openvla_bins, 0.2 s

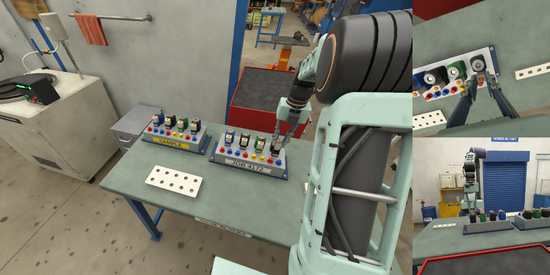R 303 16 684, 0 73 68, 95 21 -23, 23. Base. Head 17 44. Camera 640, 0 -72 -69

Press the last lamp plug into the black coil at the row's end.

129 135 133 128 124 124 24 128 128 128 128 128
